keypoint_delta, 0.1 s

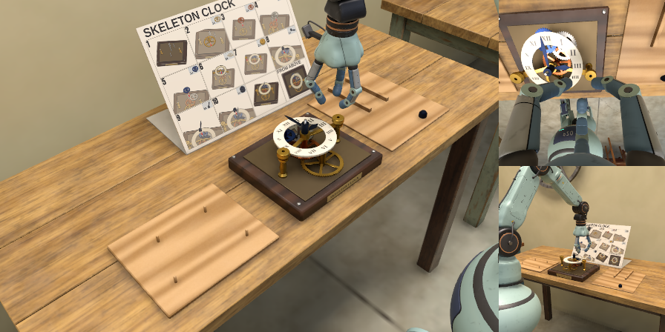R 159 595 891, -1 100 0, 99 1 16, 35, tips 0 -25 146, 22 12 146, -22 13 146. Base. Camera 758, -2 66 75, 100 3 0

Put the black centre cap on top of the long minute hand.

R545508525497500500506500500t500500500i500500500m500500500 B500500500
